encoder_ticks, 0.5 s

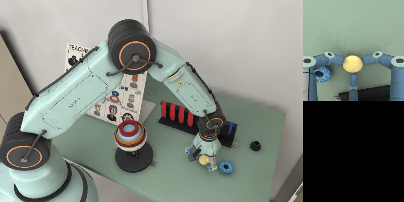R joints 49 44 98 10 33 -103, 313 -402 813, -1 0 -100, 71 71 0, 43, tips 0 -29 133, 26 15 133, -26 15 133. Torso joints 276. Base. Camera -224 -506 1646, 62 36 -70, 45 -89 -6
2610,2554,3164,2166,2422,875,43,0,-29,133,26,15,133,-26,15,133,276,0,0,2048

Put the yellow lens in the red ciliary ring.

2610,2554,3164,2166,2422,875,35,0,-33,134,18,11,132,-18,11,133,276,0,0,2048
